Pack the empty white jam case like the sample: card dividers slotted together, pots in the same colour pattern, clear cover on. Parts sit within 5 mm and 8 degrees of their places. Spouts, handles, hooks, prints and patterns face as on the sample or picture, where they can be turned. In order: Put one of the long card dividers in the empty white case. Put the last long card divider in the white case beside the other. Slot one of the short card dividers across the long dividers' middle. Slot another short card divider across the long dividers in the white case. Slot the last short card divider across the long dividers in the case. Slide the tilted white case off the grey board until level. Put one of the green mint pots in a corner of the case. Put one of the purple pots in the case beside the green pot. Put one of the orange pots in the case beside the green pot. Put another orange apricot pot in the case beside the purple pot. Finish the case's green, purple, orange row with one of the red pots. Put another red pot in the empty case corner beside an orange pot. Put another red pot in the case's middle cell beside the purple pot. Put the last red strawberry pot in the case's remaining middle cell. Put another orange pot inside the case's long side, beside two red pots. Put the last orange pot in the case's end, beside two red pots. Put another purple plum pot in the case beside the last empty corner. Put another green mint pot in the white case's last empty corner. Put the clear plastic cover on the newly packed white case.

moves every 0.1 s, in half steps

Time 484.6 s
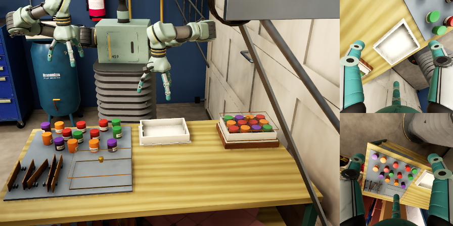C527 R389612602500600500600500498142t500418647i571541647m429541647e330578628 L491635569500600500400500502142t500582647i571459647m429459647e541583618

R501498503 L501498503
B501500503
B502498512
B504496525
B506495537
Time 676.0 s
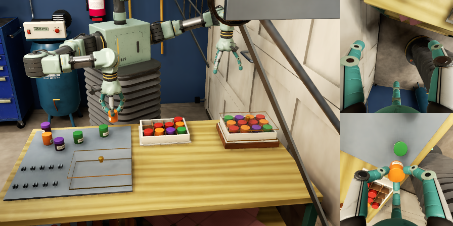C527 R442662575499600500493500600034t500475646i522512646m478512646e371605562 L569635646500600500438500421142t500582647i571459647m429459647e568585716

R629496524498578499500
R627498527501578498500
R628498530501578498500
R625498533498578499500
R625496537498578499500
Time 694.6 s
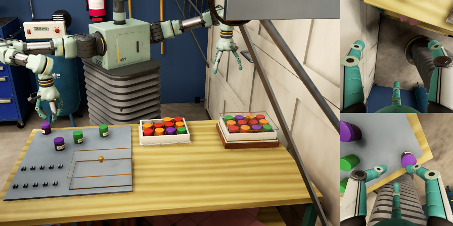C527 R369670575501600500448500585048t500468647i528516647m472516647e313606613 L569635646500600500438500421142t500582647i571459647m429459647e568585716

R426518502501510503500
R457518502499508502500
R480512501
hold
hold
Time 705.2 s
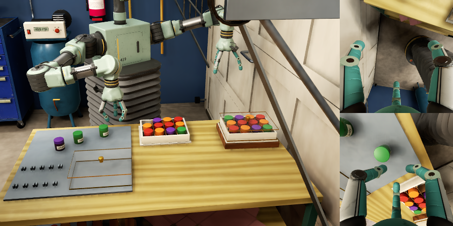C527 R439669573501600500584499554049t500468647i528516647m472517647e372619562 L569635646500600500438500421142t500582647i571459647m429459647e568585716

R411512475499492502500
R438518484500492500500
R465518491
hold
hold
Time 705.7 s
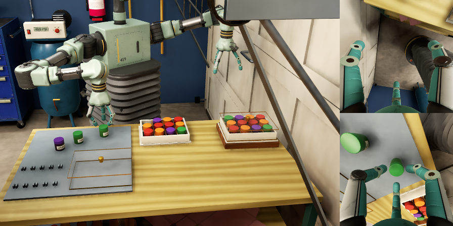C527 R428673570501600500582499557049t500468647i528516647m472517647e358619567 L569635646500600500438500421142t500582647i571459647m429459647e568585716

hold
R499498502
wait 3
R501498503
hold
hold
R501506503
R501516503499498502500
R501524503
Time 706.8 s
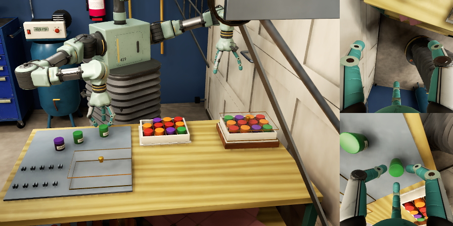C527 R428674570500600500582500557049t500468647i528516647m472517647e358619567 L569635646500600500438500421142t500582647i571459647m429459647e568585716

R501526503t500505500i496498500m504498500
R501522503t500506500i495497500m504497500
R499516502t500506500m504497500
R499508502t500506500i495497500m505497500
Rt500501500i495497500m505497500
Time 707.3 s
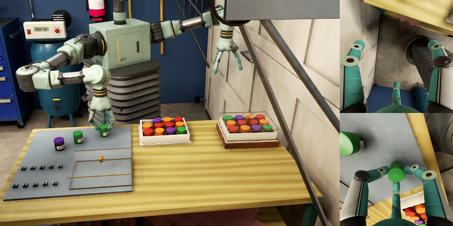C527 R429679570500600500582500558038t500474647i523514647m476514647e358621567 L569635646500600500438500421142t500582647i571459647m429459647e568585716

Rt500501500i499499500m501500500
Rt500505498i494496497m506496497
Rt500510496i489494495m511494495
Rt500513495i486492493m514492493
hold
Rt500511496
R499488502m513492494
R499470502
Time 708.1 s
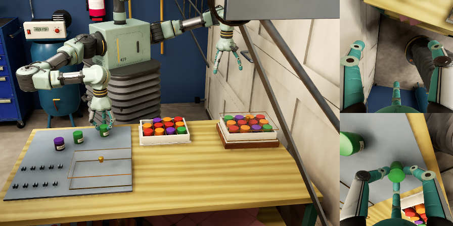C527 R428678570500600500582500558034t500476646i522513646m478513646e358621567 L569635646500600500438500421142t500582647i571459647m429459647e568585716

R503450502500492500500
R508436506500478500500
R519434511500458500500
R533438515500442500500
R548450519500430500500
